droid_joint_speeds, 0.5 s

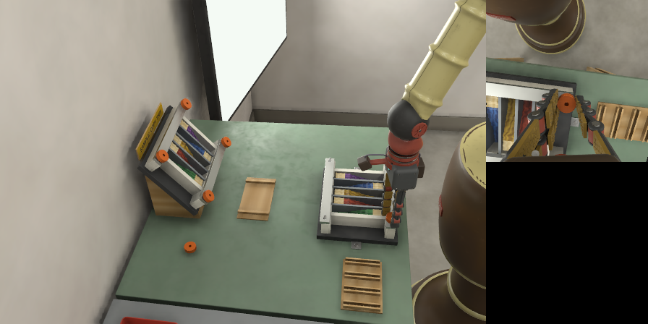R joints -30 -9 43 118 0 28 -160, 341 182 90, 1 0 -100, -18 98 0, 27. Torso joints 186. Base. Camera 451 1081 1022, 20 -73 -65, -98 -19 -8

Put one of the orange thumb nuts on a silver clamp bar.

[0.01, 0.02, 0.01, -0.01, 0.00, -0.02, -0.01, 0.86, 0.000, 0.000, 0.000, 0.000]
